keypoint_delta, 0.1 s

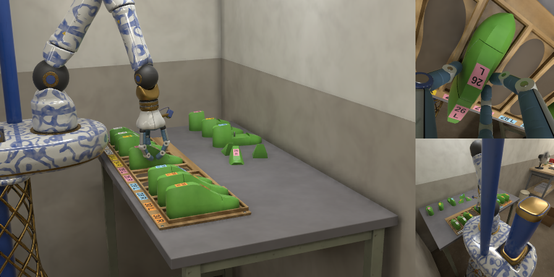R -182 554 1773, 5 100 0, 37 -2 -93, 36, tips 0 -46 148, 11 10 146, -13 10 147. Base. Camera 1456, 0 27 96, 100 2 0

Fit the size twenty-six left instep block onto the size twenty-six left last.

R500500500498500505502500495t500501500i505502499m494501499 B500500500
